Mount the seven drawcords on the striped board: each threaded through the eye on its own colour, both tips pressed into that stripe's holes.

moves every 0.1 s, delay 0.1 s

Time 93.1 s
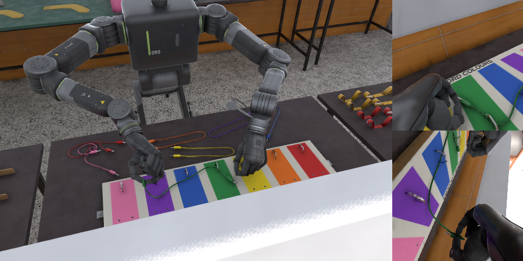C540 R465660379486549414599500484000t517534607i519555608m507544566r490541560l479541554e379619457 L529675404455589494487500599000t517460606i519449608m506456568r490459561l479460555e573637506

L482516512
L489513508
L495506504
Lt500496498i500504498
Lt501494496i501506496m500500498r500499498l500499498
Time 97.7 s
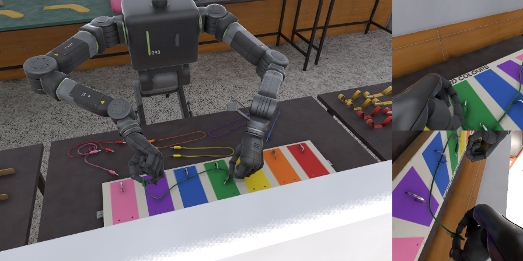C540 R465660379486549414599500484000t517534607i519555608m507544566r490541560l479541554e379619457 L526674401451587493487500599000t518461606i520449607m506456568r490459560l479460555e571638504

hold
L496502501
L490507501
L486513501501501501500
L488516500
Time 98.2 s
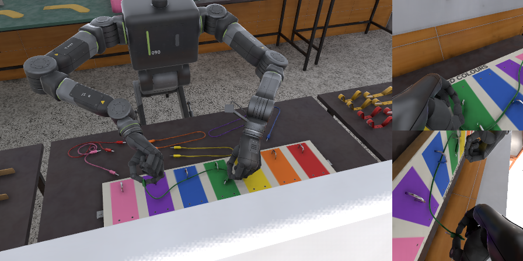C540 R465660379486549414599500484000t517534607i519555608m507544566r490541560l479541554e379619457 L523677401451587494487500599000t518461606i519449607m506456568r490459560l479460555e569639503

L492514500
L497507501
hold
hold
Li500501500
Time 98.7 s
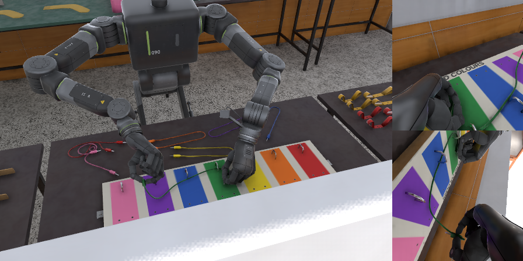C540 R465660379486549414599500484000t517534607i519555608m507544566r490541560l479541554e379619457 L521680400450586494488500599000t517461606i520450607m506456568r490459561l479460555e568641502

L500500502500500499500
L497490504500500497500e502490498
L493480506501500493500i501500500
L485479509501500488500i500501499
L479490513502500483500i500501499
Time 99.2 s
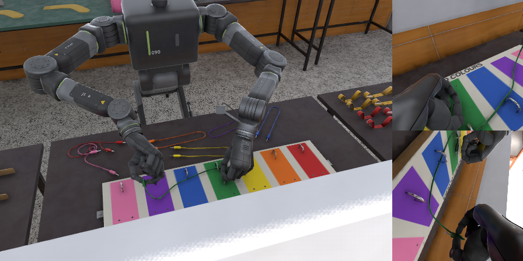C540 R465660379486549414599500484000t517534607i519555608m507544566r490541560l479541554e379619457 L518675402458591495487500599000t517461605i520449607m506456568r490459561l479460555e568636501

L475498514502500480500
L477501513502499481500
L485512510501499487500
L493521506501500493500
L498518503
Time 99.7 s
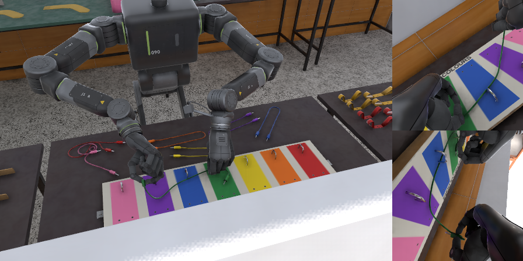C540 R465660379486549414599500484000t517534607i519555608m507544566r490541560l479541554e379619457 L510679407483598498486500599000t517461605i519449607m506456568r490459561l479460555e563633497

hold
hold
hold
L502496502500505500500
L502493503500510500500
